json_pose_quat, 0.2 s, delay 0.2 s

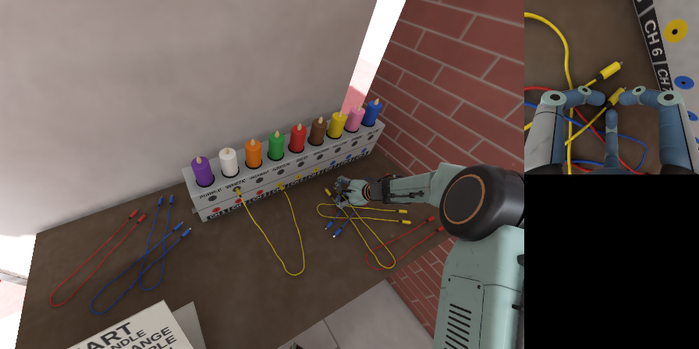R 605 223 9, 30 52 -80, 95 -9 30, 23, tips 0 -19 132, 17 10 132, -17 10 132. Base. Head 30 51. Camera 38 248 714, 54 32 -78, 51 -86 0
{"arm": {"position": [0.605, 0.223, 0.009], "rotation": [0.083, -0.671, -0.671, -0.306], "gripper": 0.023, "thumb": [0.000, -0.019, 0.132], "index": [0.017, 0.010, 0.132], "middle": [-0.017, 0.010, 0.132]}, "base": [0.000, 0.000, 0.000], "head": [0.530, 0.890]}

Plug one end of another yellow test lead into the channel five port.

{"arm": {"position": [0.606, 0.224, 0.006], "rotation": [0.080, -0.669, -0.671, -0.308], "gripper": 0.012, "thumb": [0.000, -0.013, 0.132], "index": [0.011, 0.006, 0.133], "middle": [-0.012, 0.007, 0.132]}}
